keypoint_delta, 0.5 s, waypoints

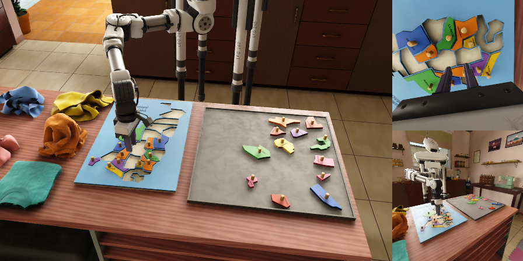R -223 790 869, -1 100 0, -23 -1 -97, 28. Base. Camera 1631, 0 64 77, 100 -1 0

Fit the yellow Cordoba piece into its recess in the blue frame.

R673492520524499488477500515 B500500500
